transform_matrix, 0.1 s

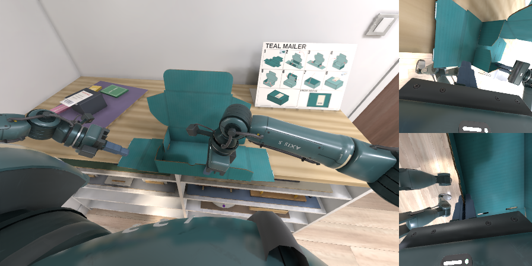R 352 102 54, -7 25 -97, 96 27 0, 3. L 304 377 68, 38 -60 -70, 19 -69 69, 0. Base. Head 22 45. Camera 105 30 472, 66 26 -71, 37 -93 0
right matrix: -0.256 0.964 -0.073 0.352 0.932 0.266 0.247 0.102 0.258 -0.005 -0.966 0.054; gripper: 0.003
left matrix: 0.907 0.187 0.378 0.304 0.394 -0.695 -0.602 0.377 0.150 0.695 -0.703 0.068; gripper: 0.000
base: 0.000 0.000 0.000
head: 0.380 0.786

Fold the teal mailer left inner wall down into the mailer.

right matrix: -0.255 0.964 -0.078 0.352 0.932 0.267 0.246 0.102 0.257 -0.010 -0.966 0.054; gripper: 0.005
left matrix: 0.870 0.187 0.455 0.278 0.445 -0.693 -0.566 0.413 0.210 0.696 -0.687 0.058
head: 0.377 0.785
